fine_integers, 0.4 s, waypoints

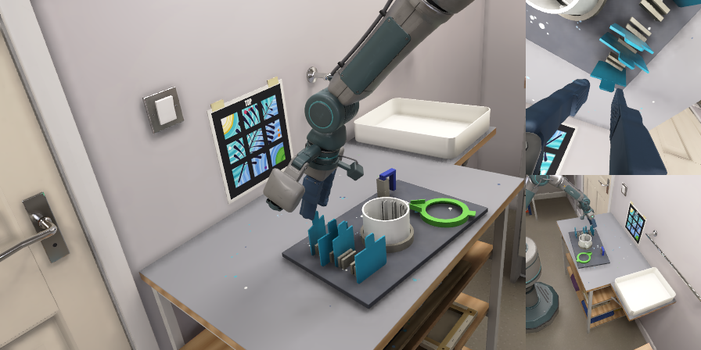R 650 -70 121, 33 -3 -95, 8 100 0, 38. Camera 242 640 619, 52 -73 -44, -85 -51 -17
65031,-7035,12102,1100,28068,-194,3765

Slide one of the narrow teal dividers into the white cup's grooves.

65016,-7226,10232,1162,28099,-197,3765
